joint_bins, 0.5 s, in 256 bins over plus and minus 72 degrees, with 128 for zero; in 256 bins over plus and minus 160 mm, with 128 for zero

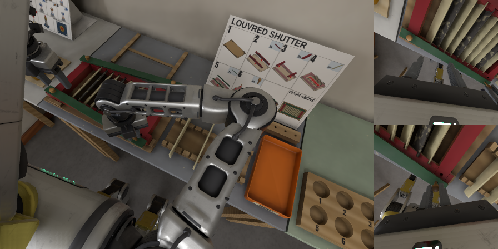R joints 98 17 -96 121 -85 83 64, 293 -8 955, 0 0 -100, 63 -78 0, 16. L joints 76 68 -59 124 96 -108 64, 349 281 1021, 0 0 -100, 16 -99 0, 60. Torso joints 405. Base. Camera 127 -220 1486, 45 11 -89, 34 -94 6

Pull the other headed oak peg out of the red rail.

124 123 124 134 121 125 139 0 130 136 132 120 131 124 114 139 128 128 128 128
